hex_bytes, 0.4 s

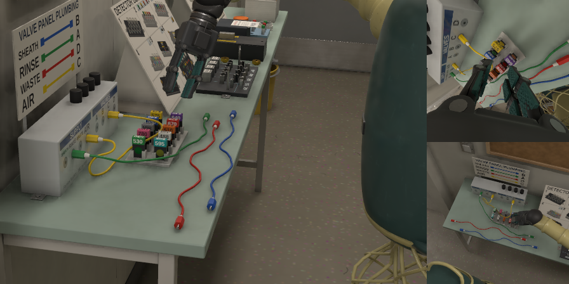R -57 507 1545, -30 87 -39, 90 40 19, 34. Camera 628, 2 38 92, 100 -4 0

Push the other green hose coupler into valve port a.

AB5A4677F3E7A4AB98B21
